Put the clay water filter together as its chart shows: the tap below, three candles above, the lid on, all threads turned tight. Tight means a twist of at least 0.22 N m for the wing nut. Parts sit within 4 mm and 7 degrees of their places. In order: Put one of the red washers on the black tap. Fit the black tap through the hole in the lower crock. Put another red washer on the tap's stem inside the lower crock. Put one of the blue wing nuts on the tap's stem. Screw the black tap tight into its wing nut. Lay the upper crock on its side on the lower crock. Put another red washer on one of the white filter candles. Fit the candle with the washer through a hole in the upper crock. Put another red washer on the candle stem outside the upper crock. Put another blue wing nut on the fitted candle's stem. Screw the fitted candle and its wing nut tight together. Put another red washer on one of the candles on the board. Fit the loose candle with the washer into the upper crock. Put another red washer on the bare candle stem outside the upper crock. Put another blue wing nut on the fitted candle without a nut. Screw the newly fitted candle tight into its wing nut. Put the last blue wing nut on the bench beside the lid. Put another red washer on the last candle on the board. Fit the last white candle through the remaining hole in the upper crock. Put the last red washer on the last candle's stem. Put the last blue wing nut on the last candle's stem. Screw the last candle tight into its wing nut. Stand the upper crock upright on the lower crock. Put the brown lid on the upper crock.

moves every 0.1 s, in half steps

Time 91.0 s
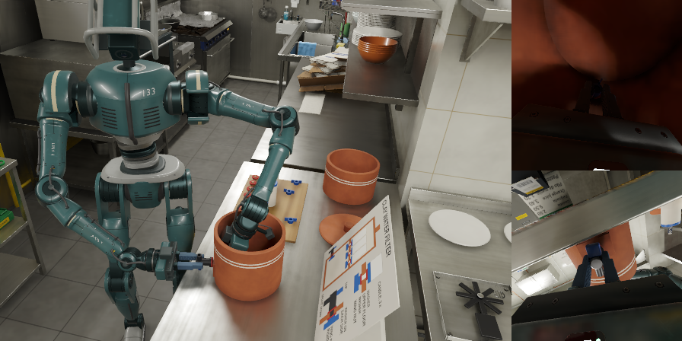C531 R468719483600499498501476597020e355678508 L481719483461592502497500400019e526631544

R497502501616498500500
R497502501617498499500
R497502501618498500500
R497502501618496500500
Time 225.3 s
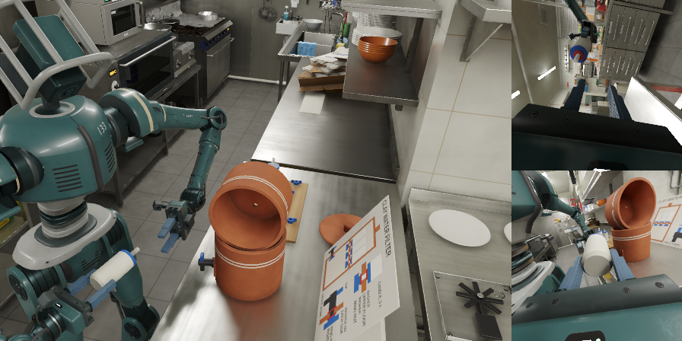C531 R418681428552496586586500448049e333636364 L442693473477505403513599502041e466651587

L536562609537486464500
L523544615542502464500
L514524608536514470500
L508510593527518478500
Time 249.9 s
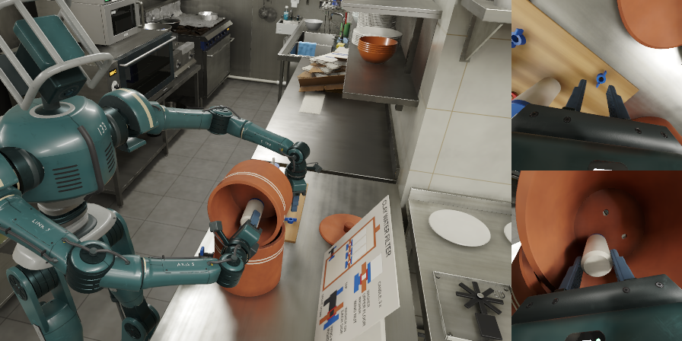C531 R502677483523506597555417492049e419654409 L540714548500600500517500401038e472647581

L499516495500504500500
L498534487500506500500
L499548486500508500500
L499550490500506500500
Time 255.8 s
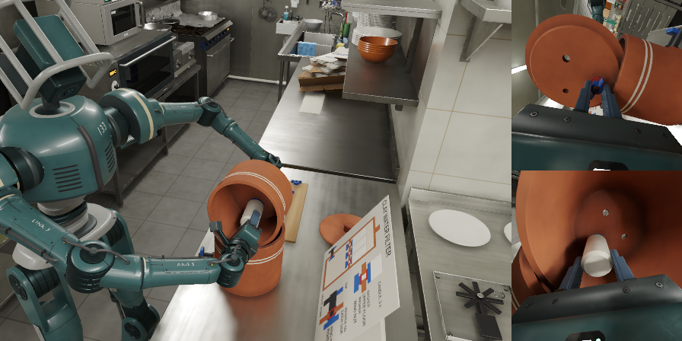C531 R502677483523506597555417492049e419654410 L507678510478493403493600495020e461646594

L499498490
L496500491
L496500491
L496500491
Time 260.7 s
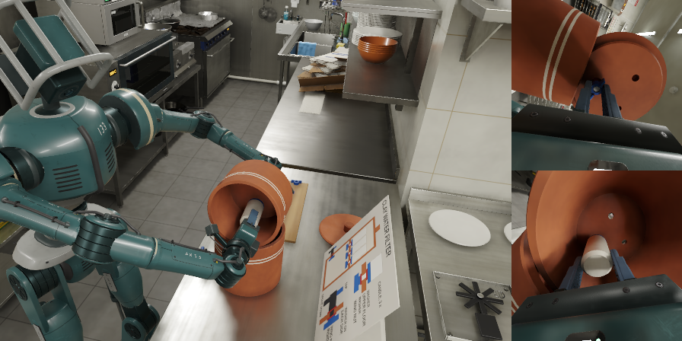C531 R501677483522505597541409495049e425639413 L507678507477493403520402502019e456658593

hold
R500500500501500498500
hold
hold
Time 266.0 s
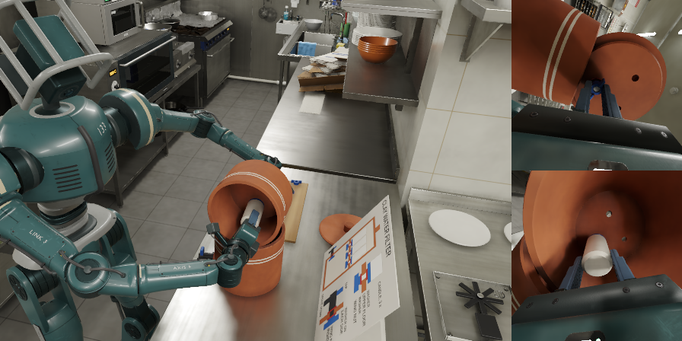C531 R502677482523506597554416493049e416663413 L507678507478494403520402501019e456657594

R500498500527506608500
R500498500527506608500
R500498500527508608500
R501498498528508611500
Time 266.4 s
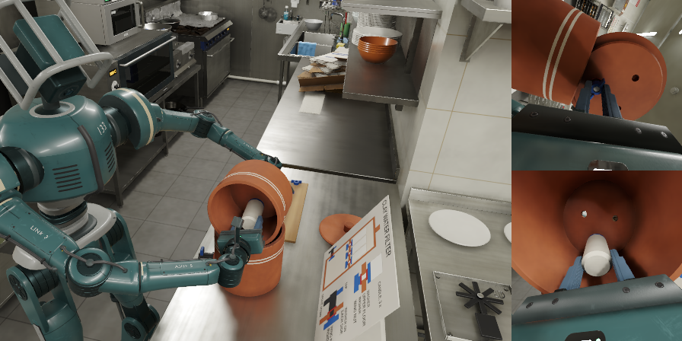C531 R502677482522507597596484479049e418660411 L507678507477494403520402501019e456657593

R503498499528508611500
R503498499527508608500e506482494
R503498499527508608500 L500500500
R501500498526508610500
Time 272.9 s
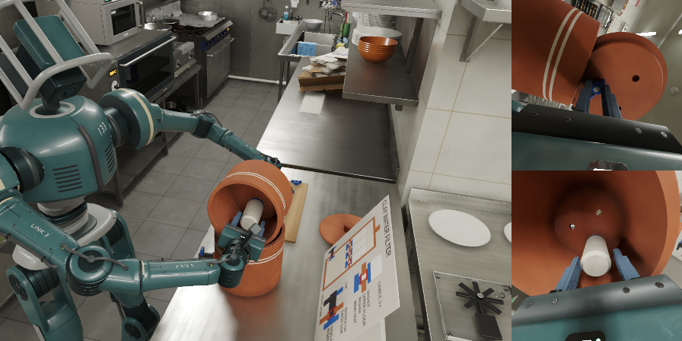C531 R502677482523506597596516477059e418658411 L507678507477494403520402501019e456657593

R499500502474494390500
R498500499474494390500
R499500502474494390500
R500500500474494390500e497508505
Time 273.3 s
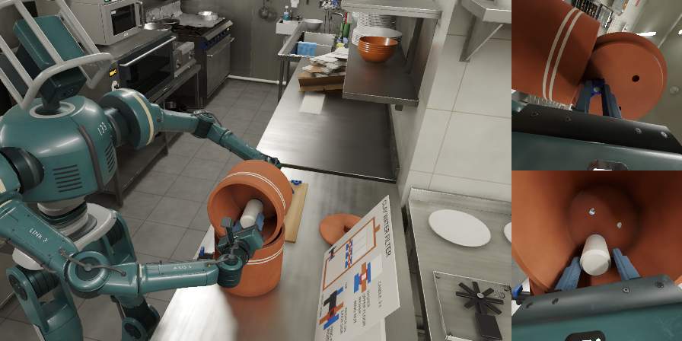C531 R502677482523506597577438485059e417662412 L507678507477494403520402501019e456657593

R500500500474492390500
R498500499478494404500
R500502500487498444500
R502506497495500481460
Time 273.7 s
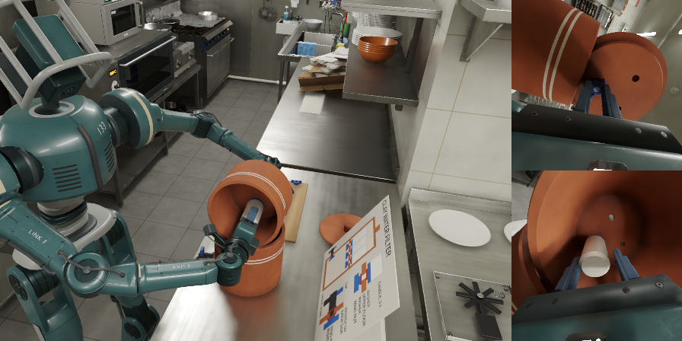C531 R501676483523506597532405498058e416664413 L507678507477494403520402501019e456657593

R502506497501500498460
R502506497502500501460
R501498498502500501460
R501498498502500501490
R501498498500500500490
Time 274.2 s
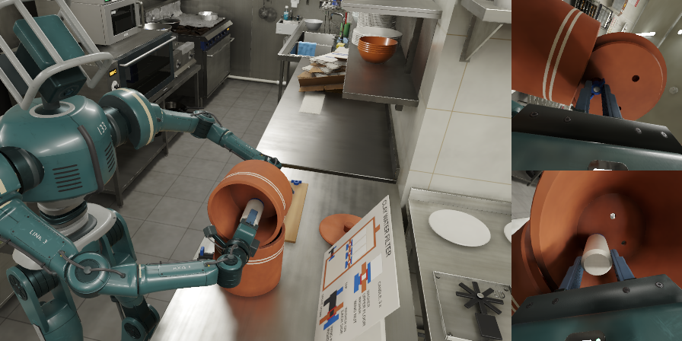C531 R502677482523506597533405498049e416664413 L507678507477494403520402502019e456657593

R500498500504500514490
R500498500514504555500
R500498500523506592500
R501498498527506608500
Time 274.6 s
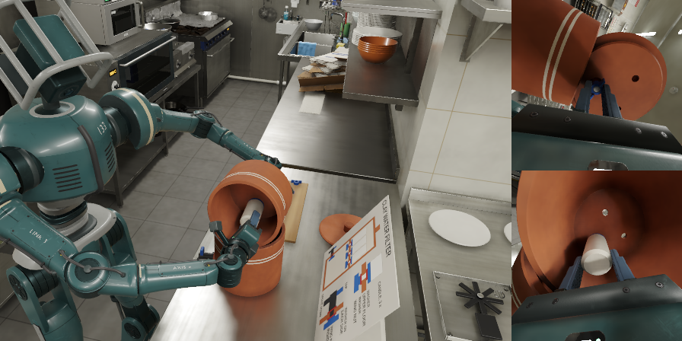C531 R502677482523506597564424490049e416663412 L507678507477494403520402502019e456657593

R501498498527506608500
R501498498527506608500
R501498498528508611500e508482491
R501498498529508612500
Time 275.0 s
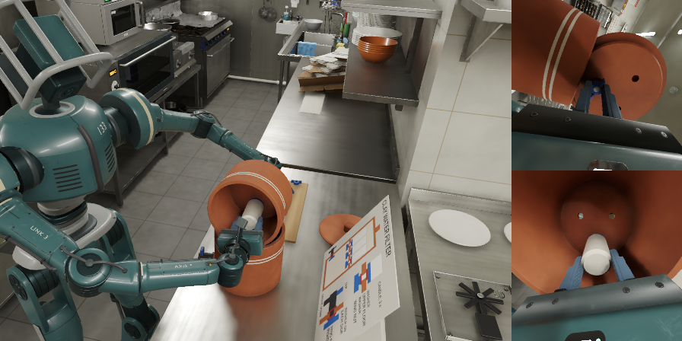C531 R502677482522507597597496478049e418659411 L507678507477493403520402502019e456658593

R503498499528508611500
R503498499528508611500
R503498499529508612500
R504500498529508612500
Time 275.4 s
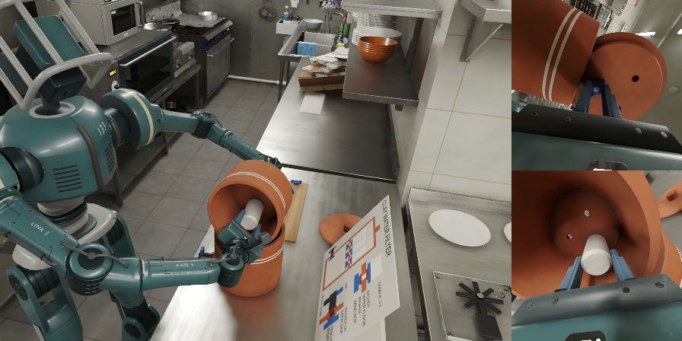C531 R501677483522507597574563479049e419656410 L507678507477493403520402502019e456658593

R504500498526508603500 L499500497
R504500498520506577500
R504500498514504552500
R504500498512504542500
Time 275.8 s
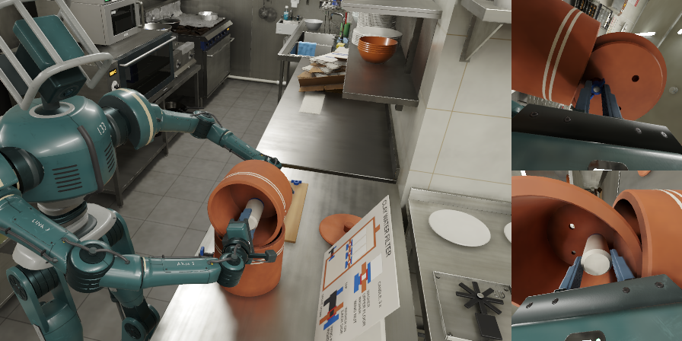C531 R501677483522507597517598489049e419654410 L507678507477493403520402502019e456658593

R501502498498500492500 L501500498
hold
R503500499
hold
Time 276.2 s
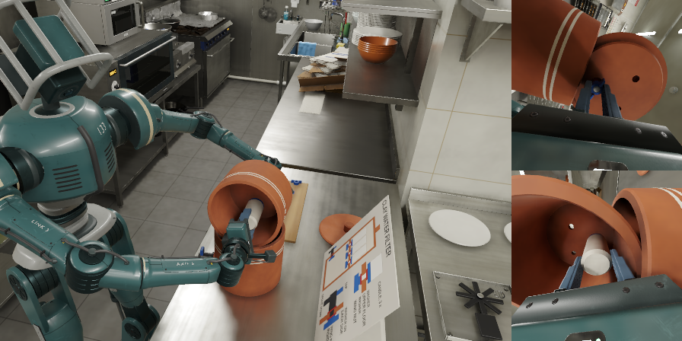C531 R501677483522507597519597488049e419654409 L506678506477493403520402502019e456658593

hold
L503498499492498465500
L503498499484496428500
L503498499480494412500
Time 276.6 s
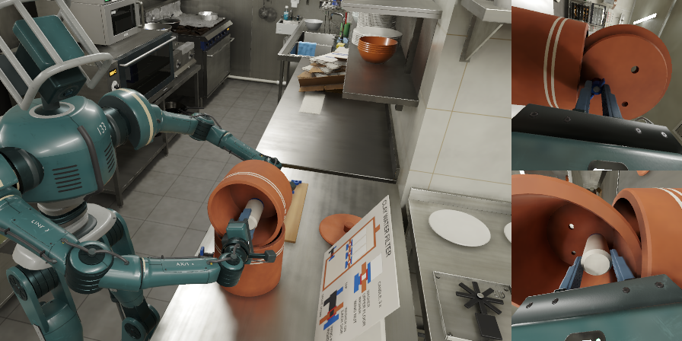C531 R501677483522507597519597488049e419654409 L507678507477494403487401509019e455660593

L503498499480494412500
L504498498480494412500
L502498497478494411500
L502498497480494412500
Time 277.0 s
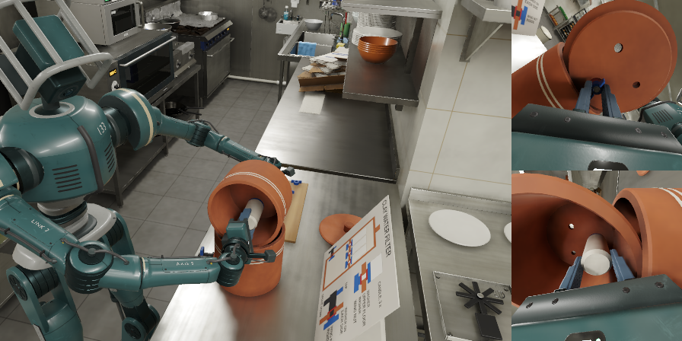C531 R501677483522508597519597488049e419654409 L507678507477494403430431521019e453665591

L502498497480494412500
L502498497480494412500
L502498497480494412500
R504500498501500498500 L502498497478494411500
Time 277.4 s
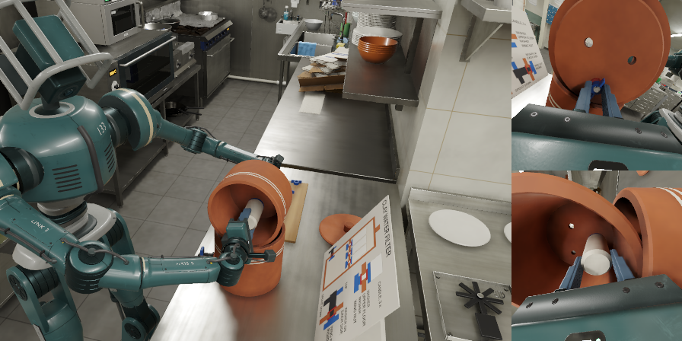C531 R501677483522508597520597488049e419654409 L507678507478495403403490523019e450671589

L502498497479496416500
L502498497485496438500
L502498497490498462500
L502498497493498473500
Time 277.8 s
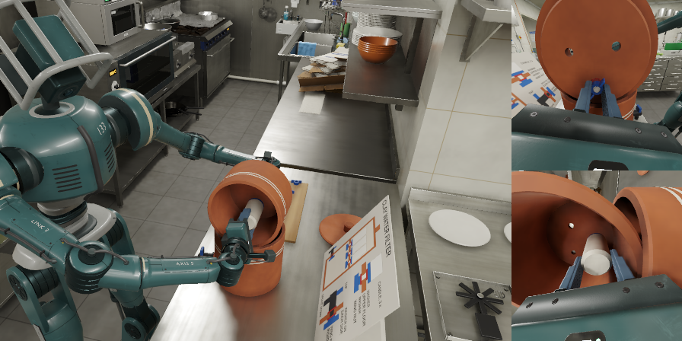C531 R501677483522508597520597488049e419654409 L507678507478494403407531519019e448676586

L502498497494498475500
L502498497494498478500
L502496497495498476500
L502496497494498475500
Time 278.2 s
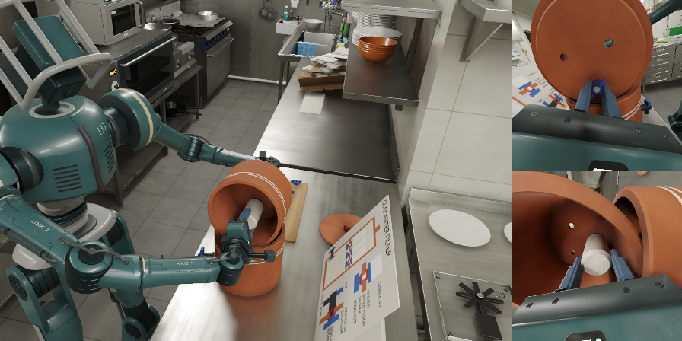C531 R501677483522508597519597488049e419654409 L507678507478495403413546517019e448678584

L502496497494498475500
L502496497494500475500
L502496497494500475500
L502496497493498477500
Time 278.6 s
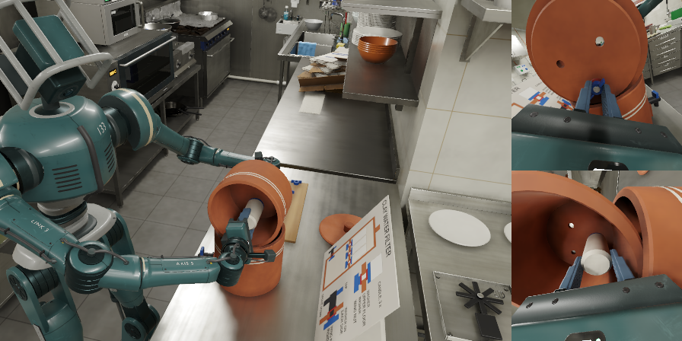C531 R501677483522508597520597488048e419654409 L507678507478495403422561514019e447679583

L500496496493498477500
L500496496494498475500
L500496496494498475500
L500496496493500477500
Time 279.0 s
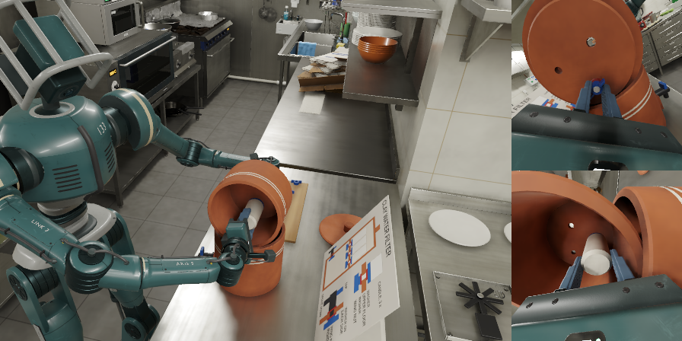C531 R501677483522507597519597488048e419654409 L507678507479494402433574510019e447681582

L500496496493500477500
L499496497494498475500
L499496497494498475500
L499496497494500475500
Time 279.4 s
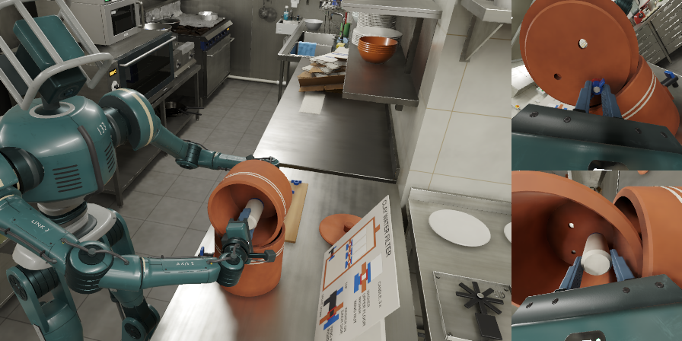C531 R501677483522507597519597488048e419654409 L507678507479494402447584506019e446683580

L499496497494500475500
L499496497494500475500
L499496497494500475500
L499496497494500475500
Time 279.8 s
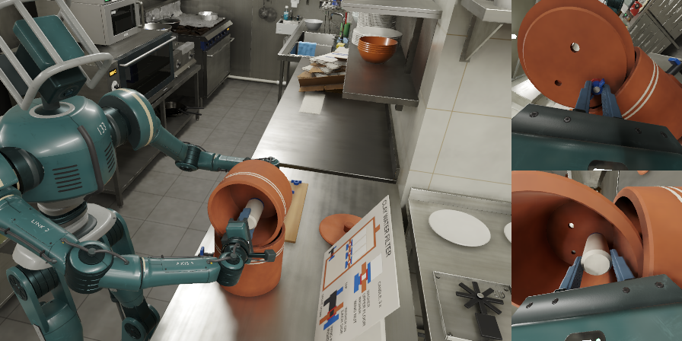C531 R501677483522508597520597488048e419654409 L507678507479494402462593503019e446684579

L499496497493500477500
L499496497494500478500
L499496497495500476500
L499496497494500475500
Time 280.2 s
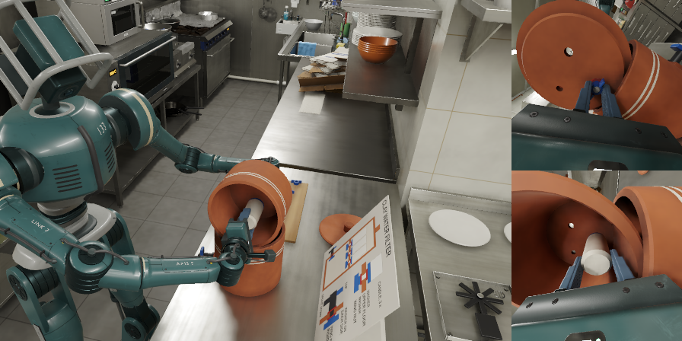C531 R501677483522507597520597488048e419654409 L507678507479494403478598499019e446685577

L499496497493498477500
L499496497495500485500
hold
L499496497499500497500
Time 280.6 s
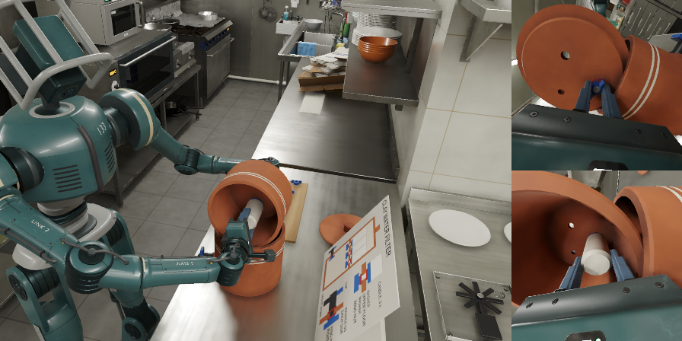C531 R501677483522507597520597488048e419654409 L507678507479494402486599497019e445686576

hold
hold
L500500500500500500500
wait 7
L500500500500500500515
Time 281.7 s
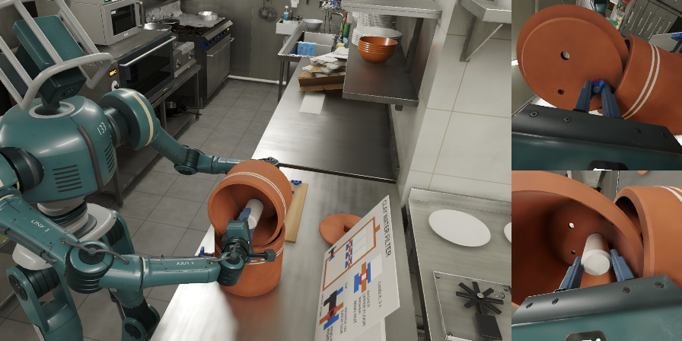C531 R501677483521508597520597488048e419654409 L507678507479494402487599496019e445686576

hold
hold
hold
hold
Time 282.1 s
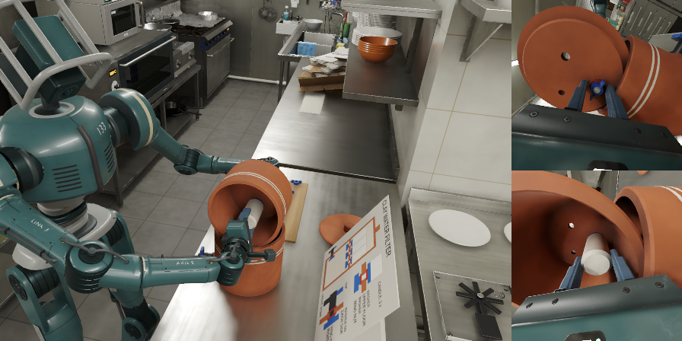C531 R501677483522508597520597488048e419654409 L507678507479493402487599496034e445686576

L506502513
L509500536
L509500536508502530500
L506502517517506577500
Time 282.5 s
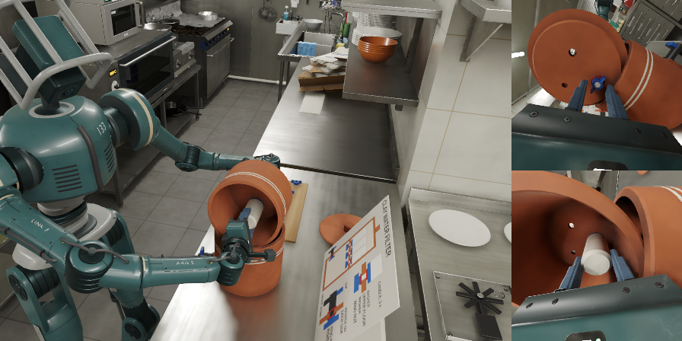C531 R501677483522508597520597488048e419654409 L508678513479494403471596500034e446684579

L503502502525506607500
L503502499527506616500
L503502499528506618500
L504502500526506617500
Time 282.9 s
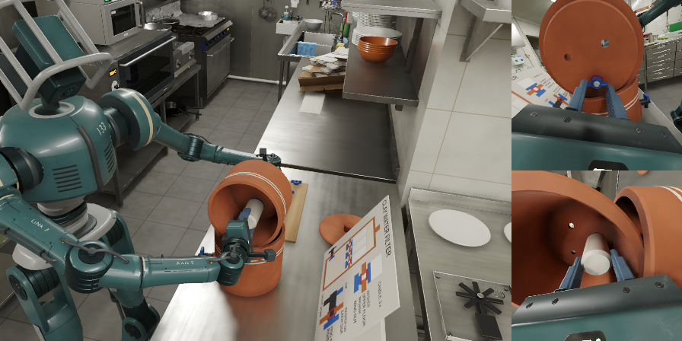C531 R501677483522508597520597488048e419654409 L508678513478494403410539518034e448678585

L502502501526506617500
L502502501528506618500e516456528
L503502499528508618500
L503502499526506617500
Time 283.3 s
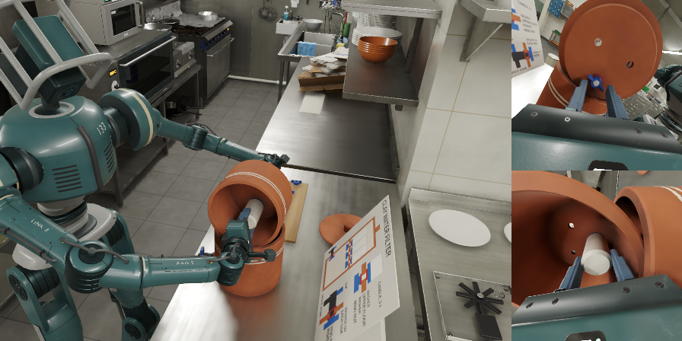C531 R501677483522508597520597488048e419654409 L508678512477494403415452523034e451669590

L502502501526506617500
L501502503527506616500
L502500501529506617500
L500500500528508618500
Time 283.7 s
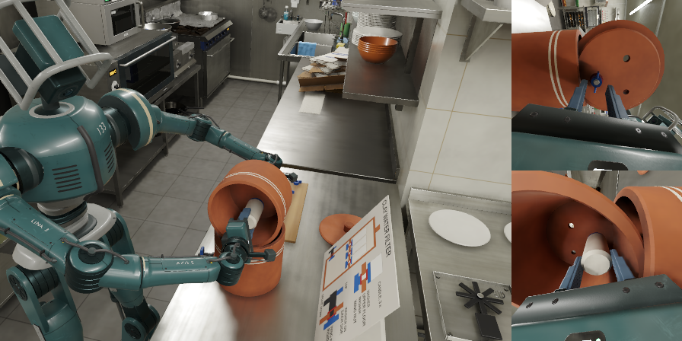C531 R501677483522508597520597488048e419654409 L508678513478494403483402510034e453661593

L500500500526506617500
L502502501526506617500
L502502501520504588500
L503502499511502541500
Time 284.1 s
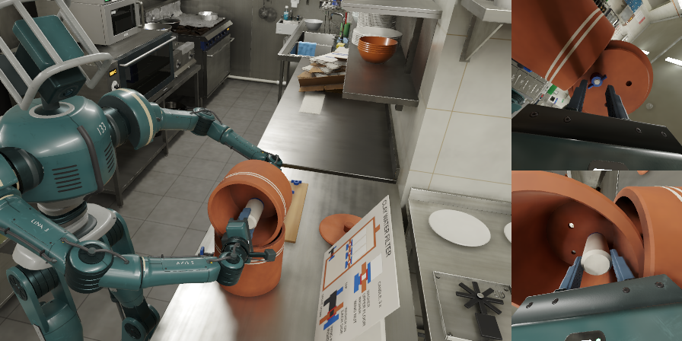C531 R501677483522508597520597488048e419654409 L508679513478493403549413495034e456655595

L500500488
L495500474
L493500468
L496500475
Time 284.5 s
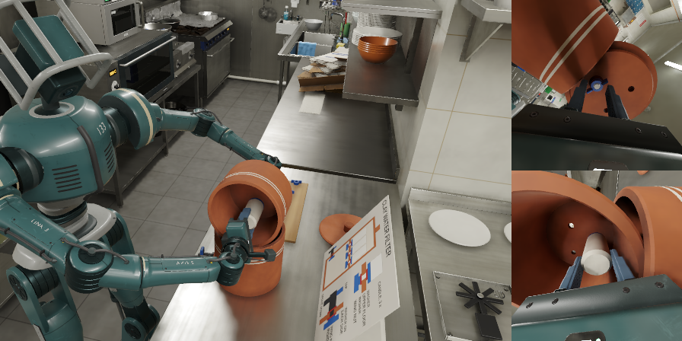C531 R501677483522508597520597488048e419654409 L507678508478494403553415493034e456656594

L497500485
L500500493500500500466
hold
hold
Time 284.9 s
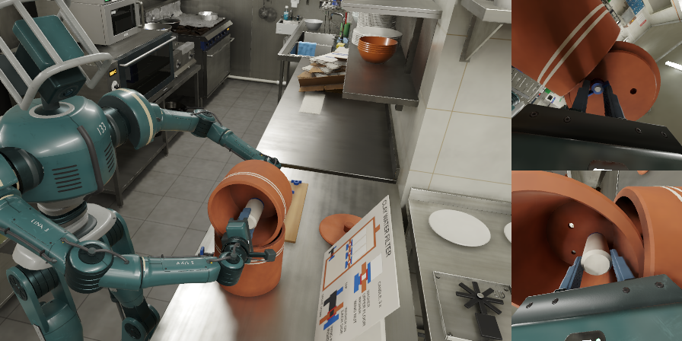C531 R501677483521508597519597488048e419654409 L506678506478494403553415494023e456657594

hold
hold
hold
L502500501494500478500
L502500501490498457500
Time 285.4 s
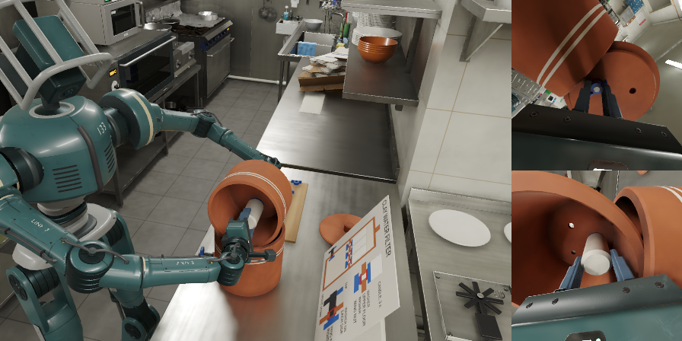C531 R501677483521508597520597488048e419654409 L506678506477493403548412495020e456657593

L502502501489498459500
L502502501492498470500
L503502499495498476500
L503500499495498476500
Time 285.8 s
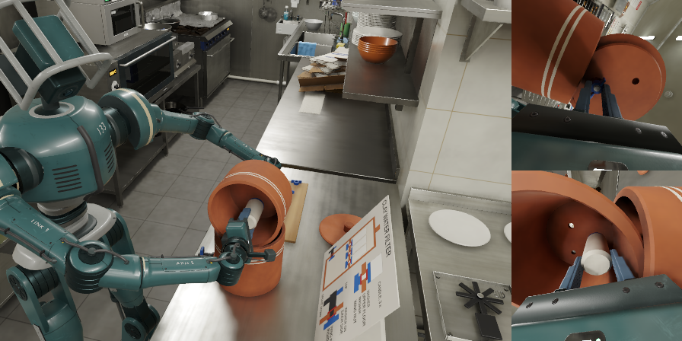C531 R501677483522508597520597488048e419654409 L506678506477493403525403501019e455659593

L503500499495498476500
L503500499495498476500
L503500499495498476500
L503500499495500476500
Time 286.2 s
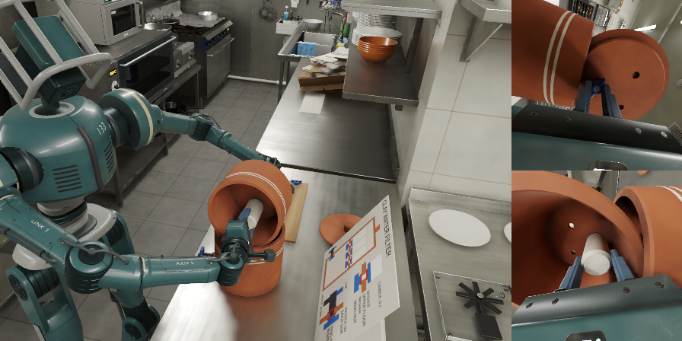C531 R501677483522508597520597488048e419654409 L506678506478494403508400505019e455660593

L503500499494500475500
L503500499494498475500
L503500499495498476500
L503500499495498476500
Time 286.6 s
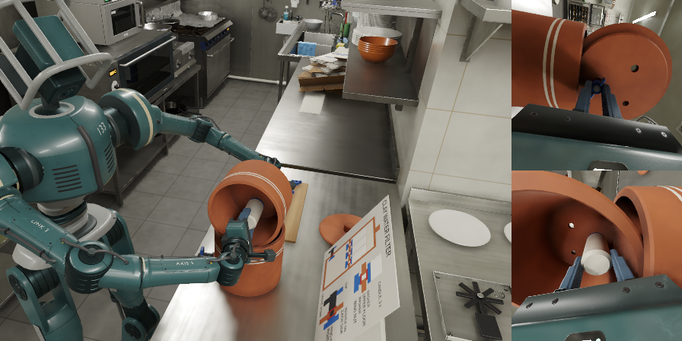C531 R501677483522508597520597488048e419654409 L506678507477494403491401509019e454662592

L503500499495498476500
L503500499495498476500
L503500499495498476500
L503500499495498476500
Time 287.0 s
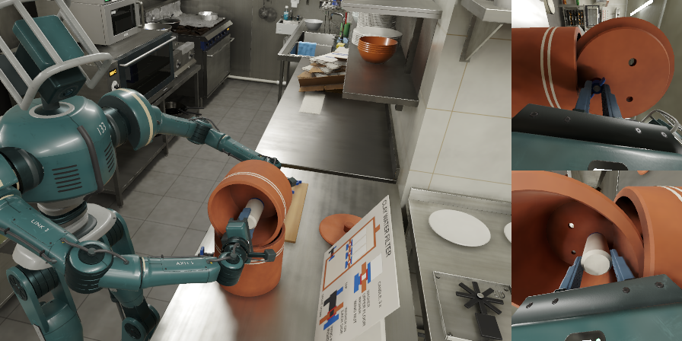C531 R501677483522508597520597488048e419654409 L506678507477493403474404512019e453663592

L503500499495498476500
L503500499495498476500e500500500
L503500499495498476500
L503500499495498476500
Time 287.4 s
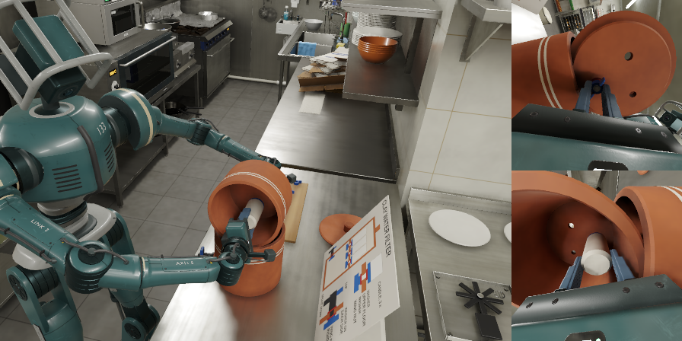C531 R501677483522508597520597488048e419654409 L507678507477493403459410516019e453664592

L503498499495498476500
L503498499495498476500
L503498499496498475500
L503498499495498474500
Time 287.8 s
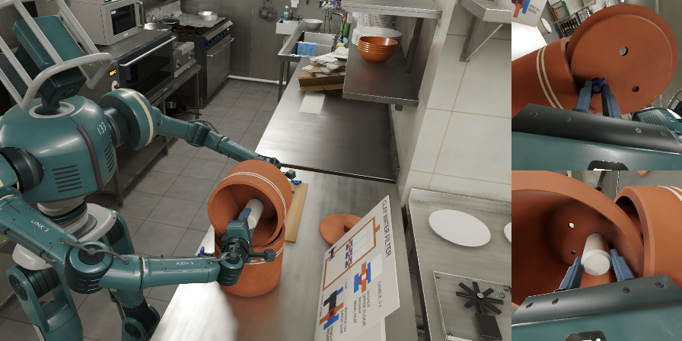C531 R501677483522508597520597488048e419654409 L507678507477494403446418518019e453665591

L503498499494498475500
L503498499494498478500
L503498499495498476500
L501498498495498476500
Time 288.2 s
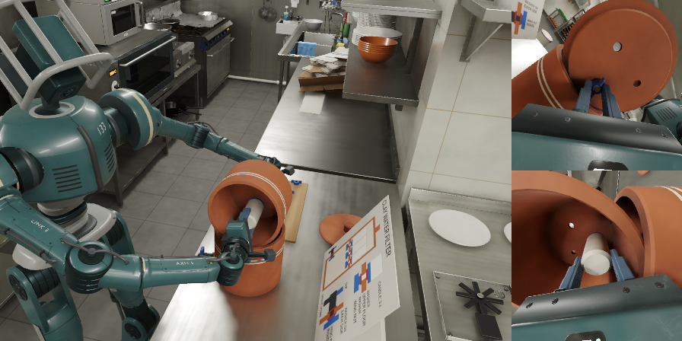C531 R501677483522508597520597488048e419654409 L507678507477494403431430520020e452667590

L501498498496498484500
L501500498
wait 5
L500500496
hold
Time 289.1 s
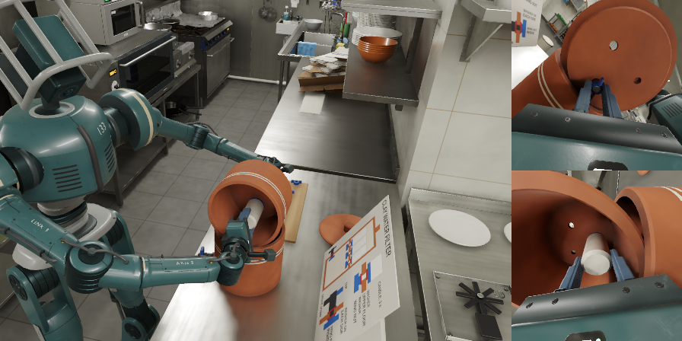C531 R501677483522508597520597488048e419654409 L507678507478494403427435521020e452668590

hold
L500500496497500489500
L500500496496500479500
L500500496495498474500
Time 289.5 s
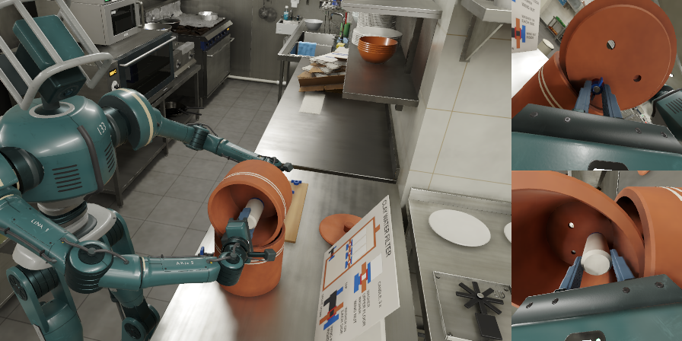C531 R501677483522508597520597488048e419654409 L507678507477494403422442522021e452668590

L500500496495498474500
L499502497494498475500
L499502497494498475500
L499502497495498476500
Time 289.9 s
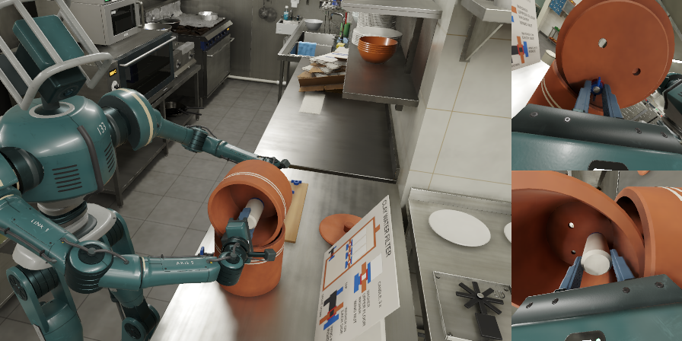C531 R501677483522508597520597488048e419654409 L507678507478493403412457523021e451670589

L500502496496498475500
L500502496496498475500
L499502497495498476500
L499502497495498476500
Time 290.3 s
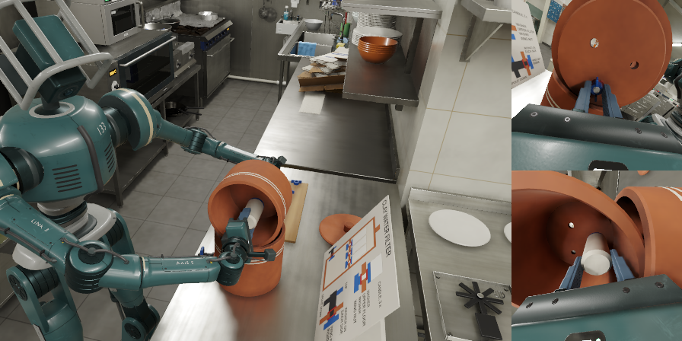C531 R501677483522508597520597488048e419654409 L507678507478494403406474523021e450672588

L499502497495500476500
L499502497495500476500
L499502497494498478500
L499502497494498478500
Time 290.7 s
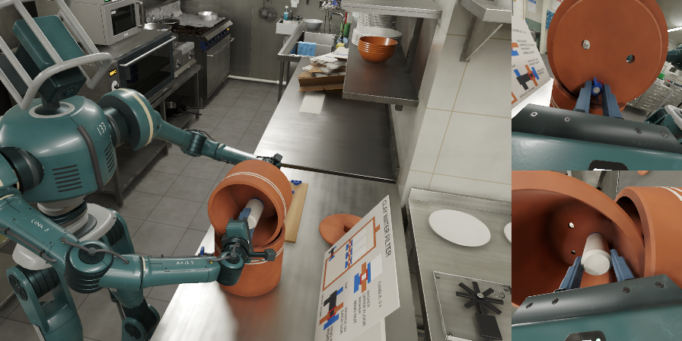C531 R501677483522508597520597488048e419654409 L507678507478494403403491523020e450674587

L500502496495498476500
L500502496495498476500
L499502497495498476500
L499502497495498474500
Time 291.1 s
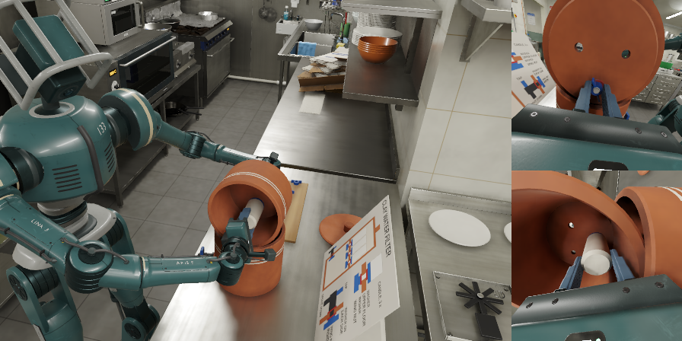C531 R501677483522508597520597488048e419654409 L507677507478494403403507522020e449675586

L500502496495498474500
L500502496495498474500
L500502496495498474500
L500502496495498474500
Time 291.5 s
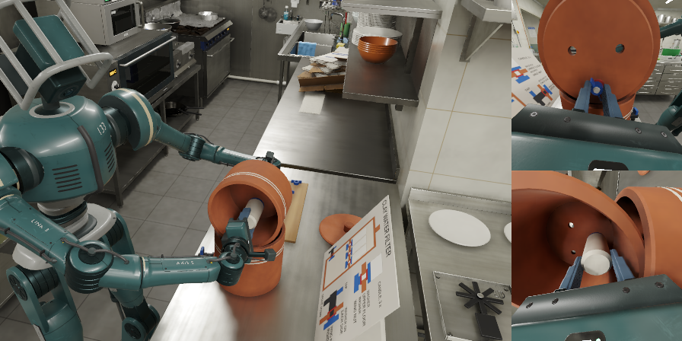C531 R501677483522508597521597488048e419654409 L507678507477494403405524521021e449677585

L500500496495496474500
L499500497494496478500
R501500498500500500500 L501500498501500503500
hold
